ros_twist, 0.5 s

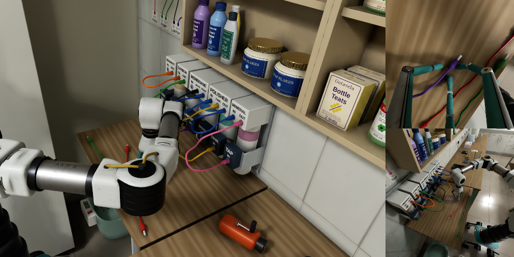R 514 -172 12, -2 -5 -100, -99 14 1, 35, tips 0 -28 199, 20 12 199, -18 11 198. Base. Camera 126 -899 780, 51 67 -54, 82 -57 8

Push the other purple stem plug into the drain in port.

twist: {linear: {x: 0.000, y: 0.000, z: 0.000}, angular: {x: 0.00, y: 0.00, z: 0.00}}
gripper: {position: 0.012}
thumb: {thumb_x: 0.000, thumb_y: 0.016, thumb_z: -0.001}
index: {index_x: 0.002, index_y: 0.001, index_z: 0.000}
middle: {middle_x: 0.000, middle_y: 0.000, middle_z: 0.000}
cmd_vel: {linear: {x: 0.000, y: 0.000}, angular: {z: 0.000}}
